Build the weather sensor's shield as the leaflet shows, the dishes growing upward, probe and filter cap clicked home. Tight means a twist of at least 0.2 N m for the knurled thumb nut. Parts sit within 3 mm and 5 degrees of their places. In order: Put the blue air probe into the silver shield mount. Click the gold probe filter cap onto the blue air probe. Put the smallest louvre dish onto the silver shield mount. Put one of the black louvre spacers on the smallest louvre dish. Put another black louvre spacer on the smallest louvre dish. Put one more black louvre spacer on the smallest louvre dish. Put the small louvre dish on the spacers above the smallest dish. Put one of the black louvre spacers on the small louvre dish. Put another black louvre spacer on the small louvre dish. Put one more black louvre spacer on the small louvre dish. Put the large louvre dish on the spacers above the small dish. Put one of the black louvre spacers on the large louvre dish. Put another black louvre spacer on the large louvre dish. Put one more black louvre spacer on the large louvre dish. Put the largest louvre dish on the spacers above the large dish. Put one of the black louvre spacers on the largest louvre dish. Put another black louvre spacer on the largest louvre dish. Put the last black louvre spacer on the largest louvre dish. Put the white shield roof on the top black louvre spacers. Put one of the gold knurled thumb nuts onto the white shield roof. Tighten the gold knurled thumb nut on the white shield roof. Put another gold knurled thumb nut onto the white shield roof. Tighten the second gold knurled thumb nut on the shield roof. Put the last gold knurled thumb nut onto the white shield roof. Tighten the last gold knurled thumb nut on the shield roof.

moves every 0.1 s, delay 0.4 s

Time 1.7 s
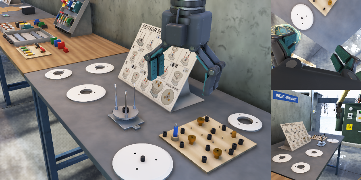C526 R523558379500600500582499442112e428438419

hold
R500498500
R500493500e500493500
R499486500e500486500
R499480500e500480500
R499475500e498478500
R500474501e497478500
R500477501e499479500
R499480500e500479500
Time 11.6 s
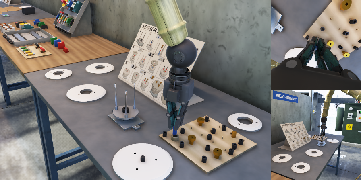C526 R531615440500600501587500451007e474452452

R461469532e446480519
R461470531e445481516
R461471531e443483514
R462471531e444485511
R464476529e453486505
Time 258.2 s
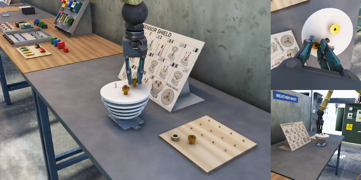C526 R498597479500600500401500514021e456430447

R501499499499507499500
hold
hold
R500500500500500500500
hold
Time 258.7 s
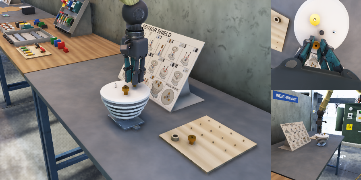C526 R498597479500600500430500571021e447433456

hold
hold
R500500500500500500500
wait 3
R500500500500488499512
R501500499500475499500
R501500499500460500500
R500499500499448500500
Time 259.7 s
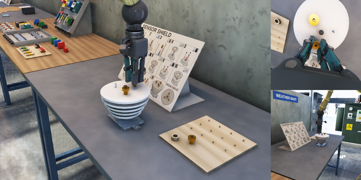C526 R498597479500600500431500572021e446433456

R499499500500443500500e526495477
R499499500500442500500
R500500500500442500500
R500500500500442500500e527500475
R499500501500442500500
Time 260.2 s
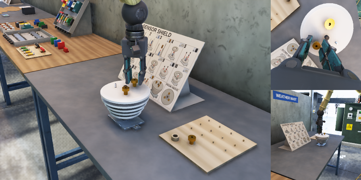C526 R498597478501600500400501502033e456430448

R500499500500442500500
R500499500500442500500
R499500500500442500500e528505473
R499501499500442500500
R500500499500442500500
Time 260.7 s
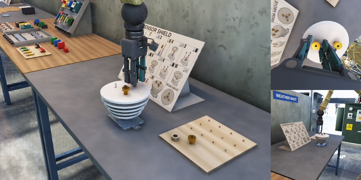C526 R498597478501600500453500412033e470430435

R500500500500442500500
R499499501500442500500e531514469
R499500500500442500500
R500500500500442500500
R500500500500442500500e528521469
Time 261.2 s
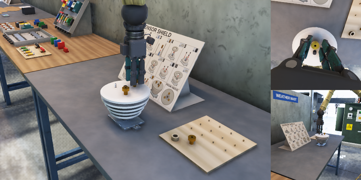C526 R498597478500600500557500418033e484434421

R499499500500442500500
R499500500500443500500e524522472
R499500500500444500500
R500500500500444500500
R500500500500444500500e516520481
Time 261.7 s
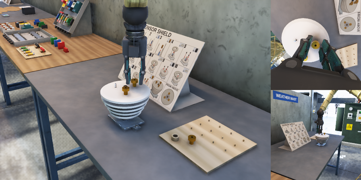C526 R498597478500600500599500513033e500444404

R499500500500445500500
R499500500500446500500e513518483
R499500500500447500500
R499499500500447500500
R499499501501447500500e509514488
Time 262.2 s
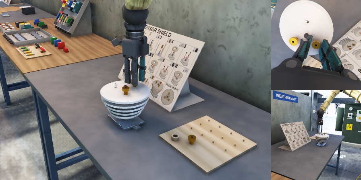C526 R498597478500600499538501593033e509455394

R499500500500447500500
R500500499500447500500e507514491
R500500501500448500500
R499500500500450500500e506512491
R499499500500458500500
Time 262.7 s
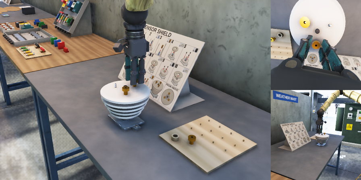C526 R498597478501600499442501582033e514463387

R499499500500469500481
R499500501500485500500
R499500501500498500500
R500500499500510500500
R500500499500520500500e500499500
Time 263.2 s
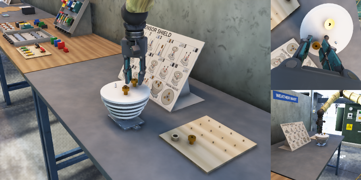C526 R498597478501600499401501513032e517467384

R500500499500534500500
R500500499500546500490
R500500499500551500500e495491506
R500500499499553500500
R500500499500553500500e493488509
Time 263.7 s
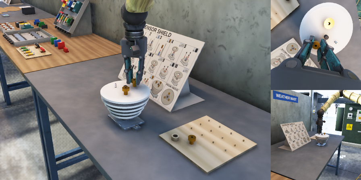C526 R498597478500600500407501538021e517466385

R500500499500552500500
R500500499499552500500e492487511
R500500499499553500500
R500500499499554500500e490484514
R500500499499555500500
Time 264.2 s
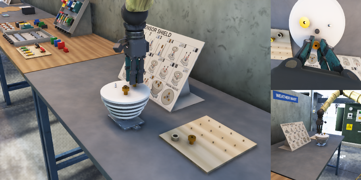C526 R498597478500600500478500597021e513460389

R500500499499555500500e486482517
R500500499499555500500
R500500499499556500500e482480522
R500500499499557500500
R500500499499558500500e477479527
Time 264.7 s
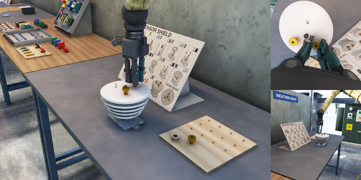C526 R498597478500600500571500571021e507452396

R500500499499559500500
R500500499499559500500
R500500499499560500500e471482533
R500500500498560500500
R500500499498559500500
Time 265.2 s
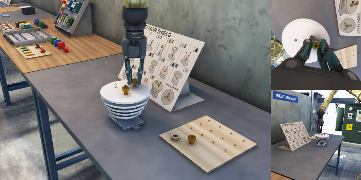C526 R498597478500600501596500472021e496441409

R500500499499559500500
R500500499499560499500e469490531
R500500499499560499500
R500500499499559500500
R500500499499559500500
